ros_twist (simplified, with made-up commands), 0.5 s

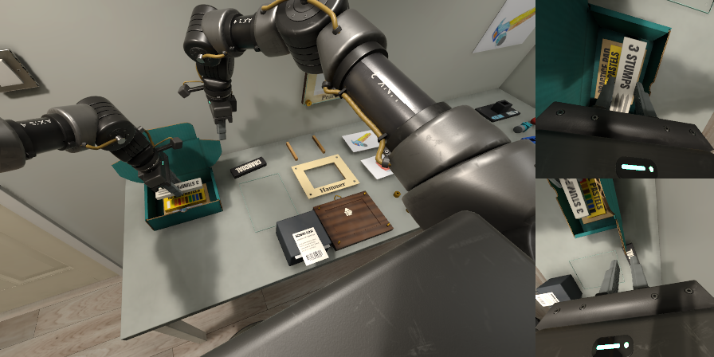R 669 -143 208, 1 10 -100, 99 -12 0, 20. L 609 32 108, -3 -26 -97, -99 12 0, 33. Base. Head -26 52. Camera 118 -32 671, 56 -27 -78, -44 -90 0

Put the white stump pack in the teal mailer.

right_twist: {linear: {x: 0.000, y: 0.000, z: 0.000}, angular: {x: 0.00, y: 0.00, z: 0.00}}
right_gripper: {position: 0.020}
left_twist: {linear: {x: 0.023, y: 0.001, z: -0.072}, angular: {x: 0.00, y: 0.00, z: 0.00}}
left_gripper: {position: 0.030}
cmd_vel: {linear: {x: 0.000, y: 0.000}, angular: {z: 0.000}}
head: {pan: 0.00, tilt: 0.00}
